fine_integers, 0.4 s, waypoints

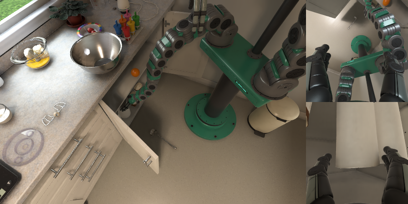R 793 -344 209, 75 -34 -57, 41 91 0, 125, tips 0 -72 146, 12 71 147, -12 70 147. L 434 -49 1047, 0 0 -100, -40 -92 0, 126, tips 0 75 145, 12 -74 147, -12 -74 147. Camera 804 401 1395, -19 -46 -87, -90 43 -4
79337,-34400,20925,4584,21438,-2400,12535,0,-7169,14562,1151,7103,14725,-1152,7047,14691,43361,-4885,104749,30746,-6447,2,12610,0,7515,14544,1151,-7409,14653,-1152,-7409,14653

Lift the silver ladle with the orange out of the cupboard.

79315,-34386,20912,4581,21439,-2393,10552,0,-6213,14552,1152,6049,14685,-1152,5735,14648,43364,-4892,104750,30747,-6447,1,12610,0,7515,14544,1151,-7410,14652,-1152,-7410,14652
